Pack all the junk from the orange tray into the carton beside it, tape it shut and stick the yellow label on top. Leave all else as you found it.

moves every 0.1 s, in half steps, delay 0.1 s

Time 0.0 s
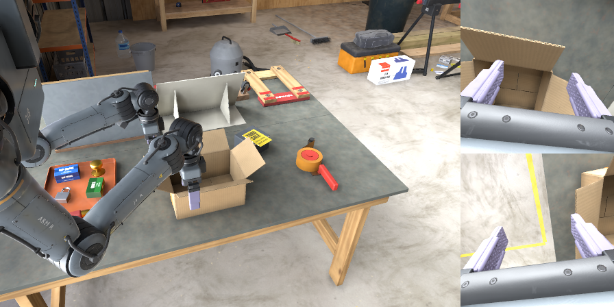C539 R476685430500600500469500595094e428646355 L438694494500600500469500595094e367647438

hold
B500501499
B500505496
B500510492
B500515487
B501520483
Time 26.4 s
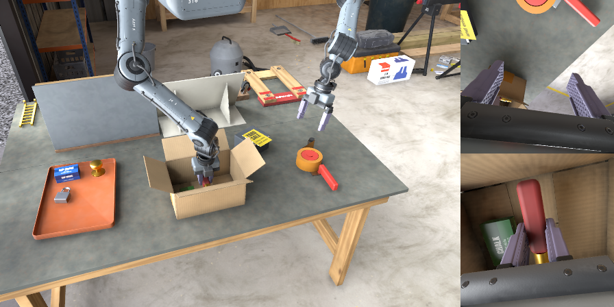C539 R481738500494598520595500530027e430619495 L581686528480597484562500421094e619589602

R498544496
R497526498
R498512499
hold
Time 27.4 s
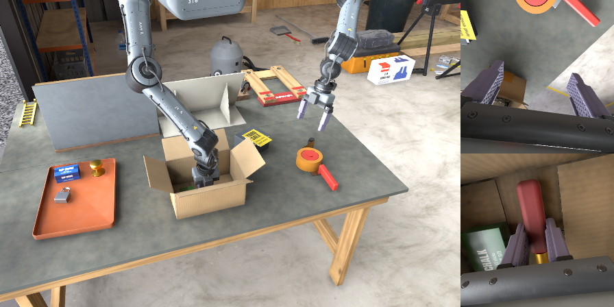C539 R481747499494598519595500531029e437624501 L581686528479597484562500421094e619589602

hold
hold
R500484500
R500458500
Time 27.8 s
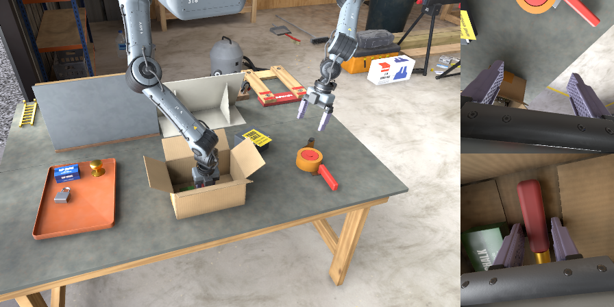C539 R481746499494598519595500531041e437624501 L581686528479597484562500421094e619589602

R492432497e453464461
R475412499500502500500
R457402497500504500533
R442400494500504500500
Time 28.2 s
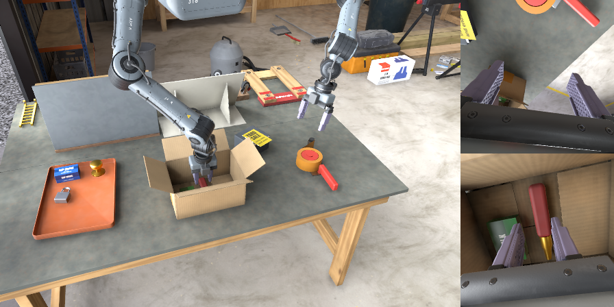C539 R478730499495598519595500530041e426618493 L581686528479597484562500421094e619589602

R433402494498504499500
R428404495498504499500e405440486
R420412495497504501500e407438494
R413420493497506501500e401440507
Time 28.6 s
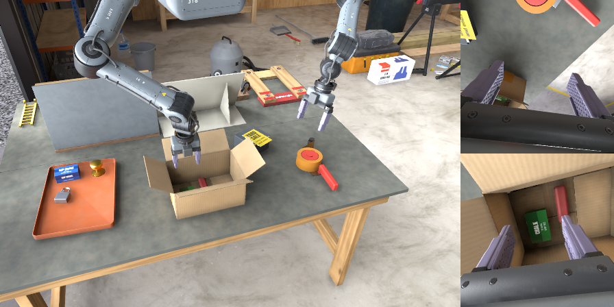C539 R463709498496598517596499527075e405606489 L581686528479597484562500421094e619589602

R405436493498508499500e397442521
R397452492498508499500e400444532
R390472490496506500500
R385490492496506500500
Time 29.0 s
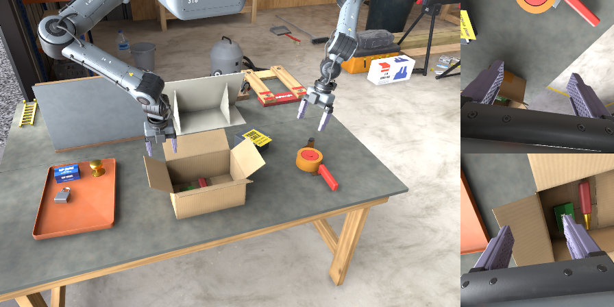C539 R442696496497599514598499522074e383593493 L581686528479597484562500421094e619589602

R383500491496508500500
R383506488496508500500
R384514489496508500500
R385526492496508500500
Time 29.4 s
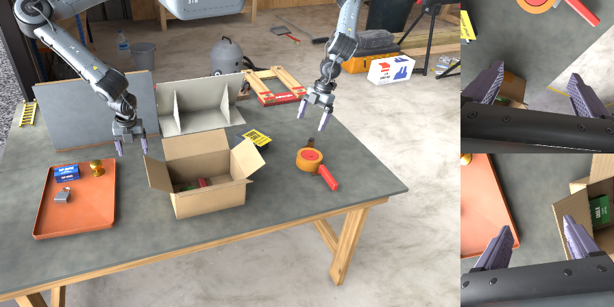C539 R416696494498599511599500516074e365582505 L581686528479597484562500421094e619589602

R389536492494508499500
R391544489494508499500
R393548490496506500500
R395552491496506500500 L500500500
